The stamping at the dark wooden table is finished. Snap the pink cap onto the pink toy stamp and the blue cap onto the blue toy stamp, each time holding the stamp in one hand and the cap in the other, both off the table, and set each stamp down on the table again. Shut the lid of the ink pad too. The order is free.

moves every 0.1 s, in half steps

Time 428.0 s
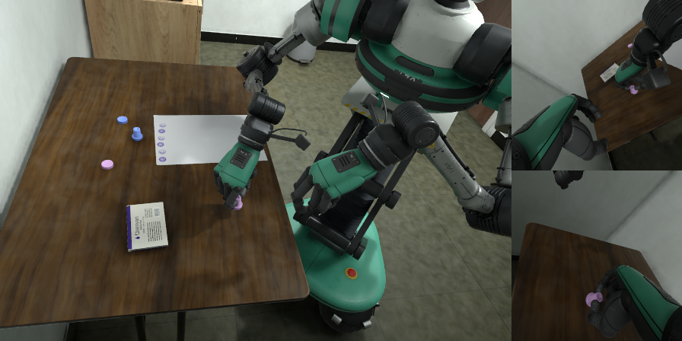C543 R513653384500600500451500413006t518532606i518560608m506545562r490543556l478542551e521624489 L548620362500600500597500523038t515480624i524427625m506427625r490460566l479461560e643616366

R500538500500500500500
R500526500
R500514500
Rt500506497i502490495
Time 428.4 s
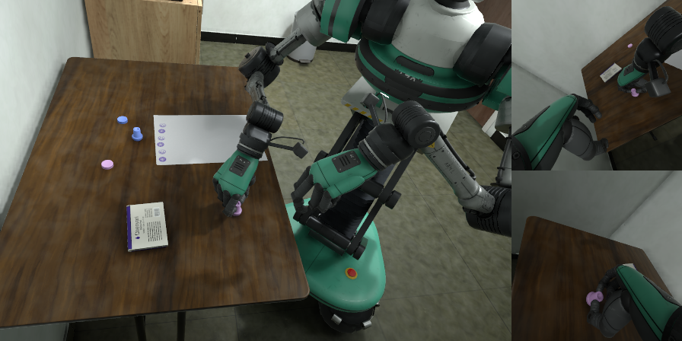C543 R513657384500600500451500413006t518532606i518561608m506545562r490543556l478542551e522625490 L548620362500600500597500523038t515480624i524427625m506427625r490460566l479461560e643616366

Rt499508496i502488494
Rt500510495i503487493
Rt500508497i502489495
R499498502t500503499i500496499
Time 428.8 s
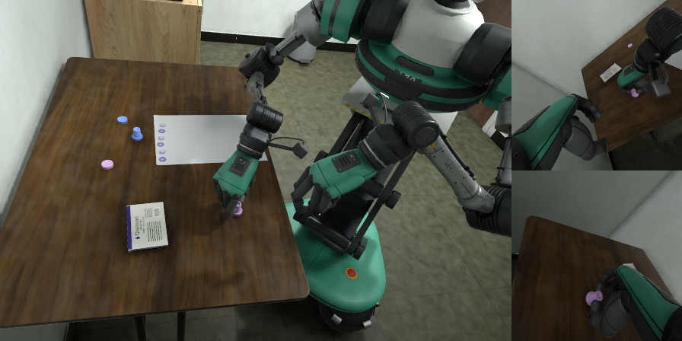C543 R513657384500600500451500413006t518532606i520560608m506545562r490543556l478542551e523625490 L548620362500600500597500523038t515480624i524427625m506427625r490460566l479461560e643616366

Rt500499500i499500500
R499498502t501498500i500501500
Rt501497500i500502499
Rt500497501i499503500
